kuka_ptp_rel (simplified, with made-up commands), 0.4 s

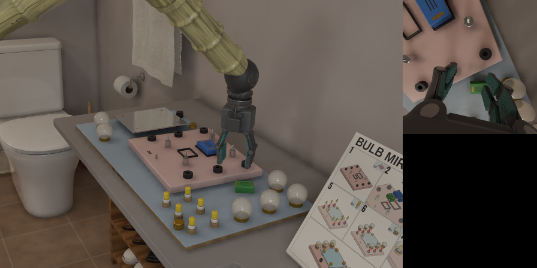R joints 129 22 13 86 -32 -48 -30, 843 -336 83, 0 1 -100, 68 -73 -1, 64. Torso joints 569. Camera 149 -1360 652, 46 80 -38, 88 -48 4

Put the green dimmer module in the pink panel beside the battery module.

PTP_REL {A1 -1.31, A2 5.82, A3 1.82, A4 -1.26, A5 -6.07, A6 -1.81, A7 -14.90}
